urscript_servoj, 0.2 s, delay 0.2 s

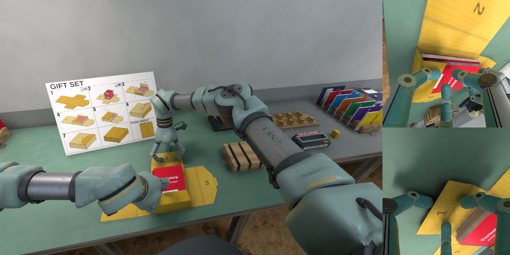R joints 91 16 -115 55 -92 96 18, 580 -143 9, -23 6 -97, -94 23 24, 48, tips 0 -32 133, 28 16 133, -28 16 133. L joints 85 16 -98 126 -157 93 125, 422 -56 57, 39 -31 -87, 77 62 13, 22, tips 0 19 146, 16 -10 147, -17 -10 147. Torso joints 355. Base. Camera 105 -35 552, 72 -31 -62, -40 -92 0
servoj([1.5962, 0.2754, -2.0092, 0.9643, -1.6138, 1.6677, 0.3201]) # right
rq_move(170) # right
set_thumb([0.000, -0.032, 0.133]) # right
set_index([0.028, 0.016, 0.133]) # right
set_middle([-0.028, 0.016, 0.133]) # right
servoj([1.4778, 0.2721, -1.7142, 2.2026, -2.7423, 1.6176, 2.1803]) # left
rq_move(215) # left
set_thumb([0.000, 0.019, 0.146]) # left
set_index([0.016, -0.010, 0.147]) # left
set_middle([-0.017, -0.010, 0.147]) # left
set_torso([0.355])
set_base([0.000, 0.000, 0.0000])

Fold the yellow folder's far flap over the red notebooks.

servoj([1.6095, 0.3136, -1.9987, 1.0797, -1.6207, 1.6415, 0.4020]) # right
rq_move(169) # right
set_thumb([0.000, -0.031, 0.132]) # right
set_middle([-0.027, 0.016, 0.133]) # right
servoj([1.4715, 0.2724, -1.7203, 2.2008, -2.7499, 1.6149, 2.1818]) # left
rq_move(200) # left
set_index([0.028, -0.014, 0.151]) # left
set_base([0.000, 0.000, 0.0003])
